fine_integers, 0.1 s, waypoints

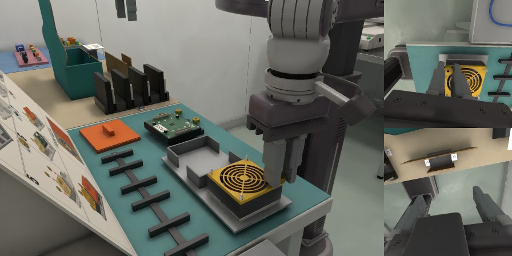R 323 -433 1059, 0 0 -100, 0 -100 0, 94. L 404 370 915, 0 0 -100, 99 -16 0, 17. Base. Camera 698 618 1173, -46 -77 -45, -85 52 -2
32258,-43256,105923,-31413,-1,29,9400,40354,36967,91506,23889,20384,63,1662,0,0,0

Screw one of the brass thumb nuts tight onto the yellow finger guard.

32248,-43222,105940,-31414,-1,12,9400,40342,36964,91617,25791,17854,81,0,79,49,-10
